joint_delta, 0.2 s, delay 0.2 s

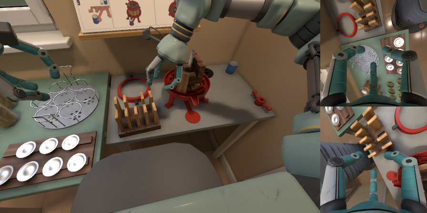R joints 110 38 -95 106 -83 86 -77, 442 -75 230, -9 42 -90, 45 -79 -41, 57, tips 0 -37 147, 31 19 147, -32 18 147. L joints 119 56 -75 125 -100 116 -129, 366 205 328, 21 -24 -95, -96 -25 -15, 48, tips 0 32 146, 28 -16 147, -28 -16 147. Torso joints 254. Base. Head -11 51. Camera 99 -14 524, 61 -12 -78, -19 -98 0

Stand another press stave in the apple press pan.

R381426538603409247981500t500500500i500500500m500500500 L500500500500500500500499t500500500i500500500m500500499 B500500500
